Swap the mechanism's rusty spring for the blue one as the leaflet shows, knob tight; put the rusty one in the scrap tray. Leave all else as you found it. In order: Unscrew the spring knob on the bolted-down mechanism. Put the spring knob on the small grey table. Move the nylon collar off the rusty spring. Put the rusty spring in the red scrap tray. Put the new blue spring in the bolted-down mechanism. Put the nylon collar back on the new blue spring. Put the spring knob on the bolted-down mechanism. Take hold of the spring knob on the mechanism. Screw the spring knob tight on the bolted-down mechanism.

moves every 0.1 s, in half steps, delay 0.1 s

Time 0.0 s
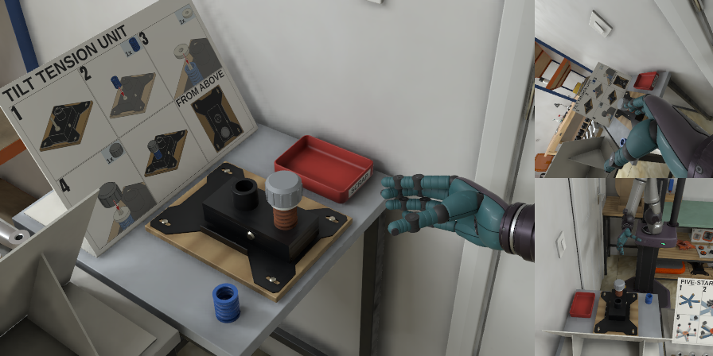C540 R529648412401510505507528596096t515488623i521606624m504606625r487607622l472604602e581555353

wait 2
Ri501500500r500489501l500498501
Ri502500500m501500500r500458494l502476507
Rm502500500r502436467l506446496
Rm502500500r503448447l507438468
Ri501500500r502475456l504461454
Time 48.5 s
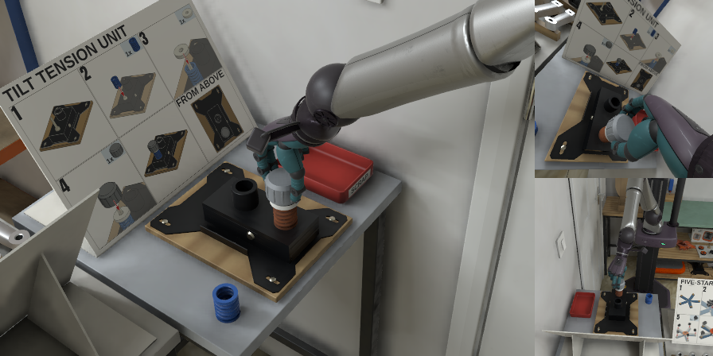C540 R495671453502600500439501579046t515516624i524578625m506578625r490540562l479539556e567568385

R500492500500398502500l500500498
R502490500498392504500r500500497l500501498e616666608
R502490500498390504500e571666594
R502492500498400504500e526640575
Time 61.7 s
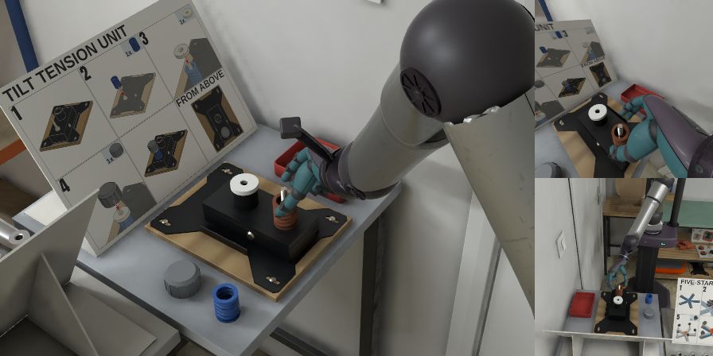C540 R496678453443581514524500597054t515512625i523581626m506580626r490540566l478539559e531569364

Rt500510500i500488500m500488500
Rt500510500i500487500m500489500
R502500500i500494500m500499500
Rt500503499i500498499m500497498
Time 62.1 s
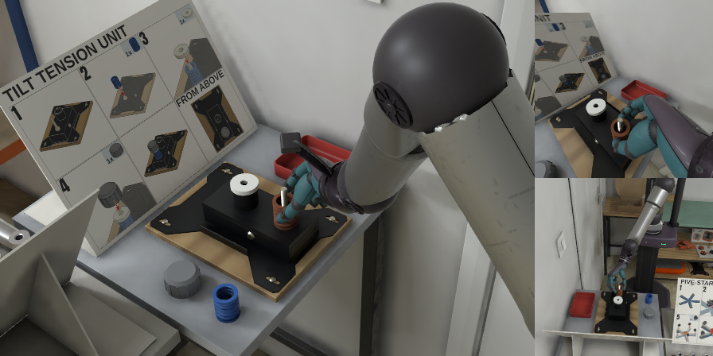C540 R496683453443581514524500597032t515521625i524568626m507568626r490540566l478539559e528572366

R500496500t501510497i499497498m499495497r500500498l501500499
R502476500t501513497i499495498m499493497r500500497l501500497
R502450500
R502422498i500494499m500493498r500500497
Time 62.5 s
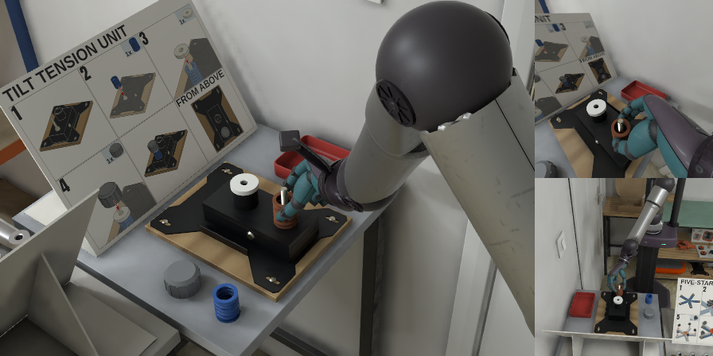C540 R496681453443581514524500597031t515522624i523567625m506568625r490540564l479540557e528571366

R502410500r500500497l501500498
R504406508500504500500t501514497i499493499m500492498l501501498
R511414523500510500500t501516496i499492498m500491497r500500497l500500498
R519446547500524500500t501518496m500490497l500500498
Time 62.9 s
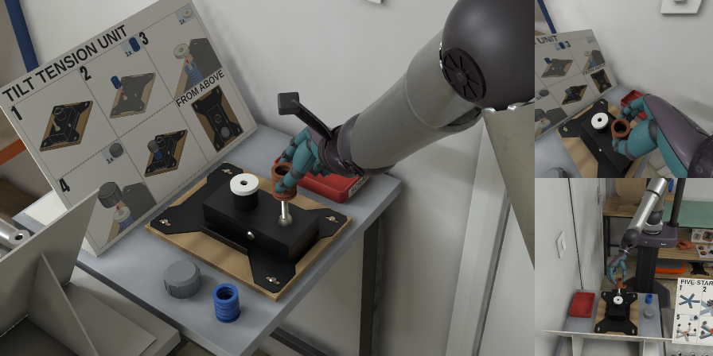C540 R496666454443581515525500597031t515522624i524567626m506568625r491540561l479540555e539564361

R528482575500536502500r500500497l500500498
R531510590500544500500l500501498
R534520598500546500500r499501498l500501498
R534522598502546500500
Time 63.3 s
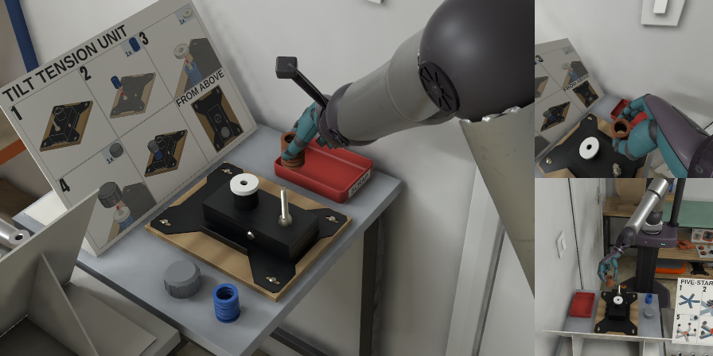C540 R501663467447581526545500590030t515522624i524566625m507567626r491540558l479540552e535566361

R536522598502546500500
R536526598502548500500t502518496r500502499l500501499e424580546
R533534596500546500500e435586554
R531552588500544500500e439596559
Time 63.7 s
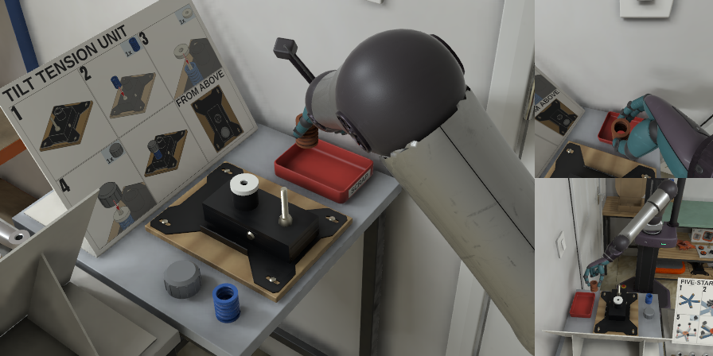C540 R507667485457581540568500574030t515522624i524566625m507567626r490542556l478541551e521578367

R526572575500536500500e443604559
R517592549502524500500e451600549
R511600525502514500500
R506592508
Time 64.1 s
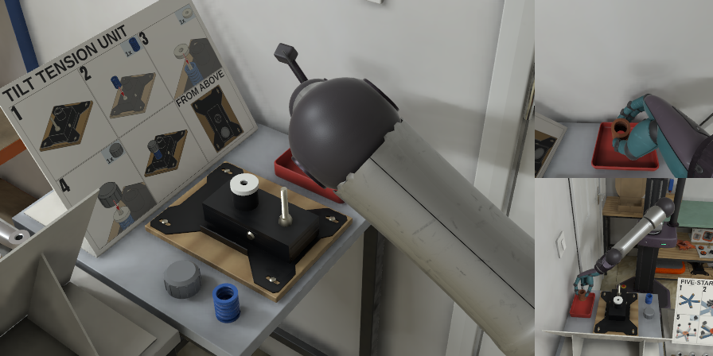C540 R511681498466581547581500559030t515522624i524566625m507567626r490542556l478542551e511594378

R504576500
R502554498
R500536498
R500518498
